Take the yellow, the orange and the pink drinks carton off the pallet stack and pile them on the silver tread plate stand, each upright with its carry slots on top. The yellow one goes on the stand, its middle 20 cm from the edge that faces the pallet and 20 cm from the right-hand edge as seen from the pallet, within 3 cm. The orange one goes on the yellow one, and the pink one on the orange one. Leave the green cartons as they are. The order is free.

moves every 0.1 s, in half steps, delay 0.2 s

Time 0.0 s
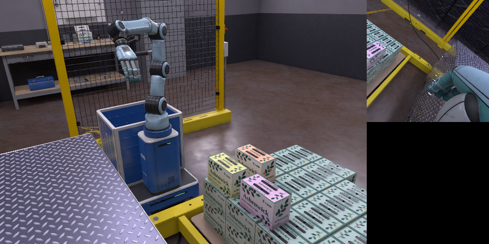C522 R431587623500600500550500414114t518487647i525624648m505625649r485625645l467623622e455542747

hold
Rt500498500i500503499m500501500
Rt500490496i500512494m500507496r500503498l500501499
Rt499480490i500520488m500515491r500512493l499507496
Rt502474483i500524482m500524483r500523485l498516488
Rt501478482i500520481m500523481r500524482l498521483
Rt502487488m500514487r500515487l498520482
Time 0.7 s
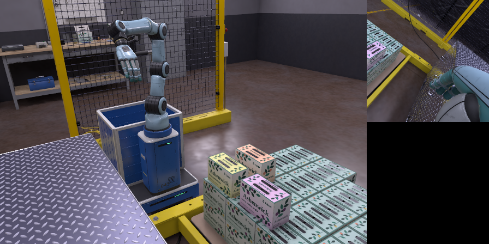C522 R431587623500600500550500414114t518469638i525642639m505639640r485637638l466628619e455542747

Rt498495494m500507493r500506493
Rt499499498i500502498r500505495
R500500500i500500501m500500501r500502499
R507506501t500504502i500496504m500496504r500498503l501499502
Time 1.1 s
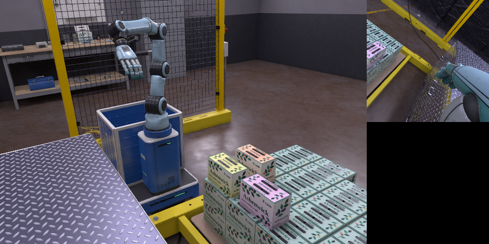C522 R431587623500600500550500414114t518456626i525654626m505654627r485652624l464647601e455542747

R520516500t500505504i500495505
R543536498500494500500t500501500i500499501m500499500
R568556495500486500500t500506504i500496502m500498501
R590572493502474499500t500502501i500499501m500499501l500501499
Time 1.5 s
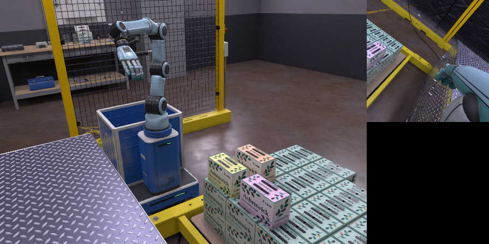C522 R433588623500600500550500414114t518460628i525650630m505650630r485651627l465645604e455542747

R601584495502464499500t500504503i500497502m500498501
R604588495502458499500t500508506i500494504m500497502
R606590495502454499500t500499500i500501500m500500501
R606590495501452497500i500502499
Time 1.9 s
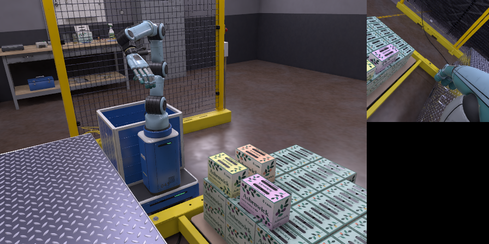C522 R447599622500600501562501422114t518463630i525648631m505649631r485650627l465645604e452542748

R605590493503452496500
R606590495503452496500t500498498
R606590495504450498500
R605590493502450499500
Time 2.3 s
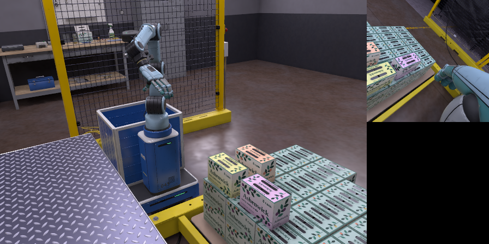C522 R466616621499600503582503443114t518462630i525649631m505649632r485650627l465645603e447542741

R605590493502450499500
R605592493501452497500
R606592495504452498500
R606592495504452498500
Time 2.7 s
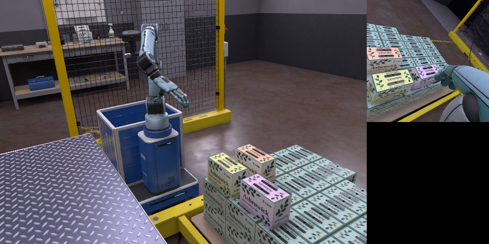C522 R480628621497600504593504465114t518462629i525649631m505649632r485650627l465645603e445542732

R605592493502452499500
R603592494502450499500
R603592494502450499500
R603594494502450499500
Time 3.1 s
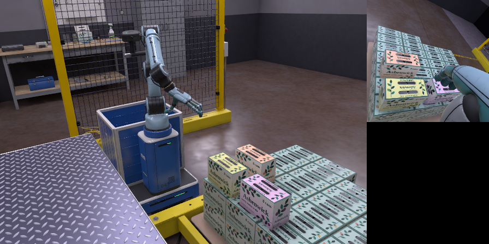C522 R499644620495600504600505494114t518462629i525649631m505649632r485650627l465645603e448544712

R605594493502452499500
R605596493502452499500
R603596494502452499500
R603596494502452499500
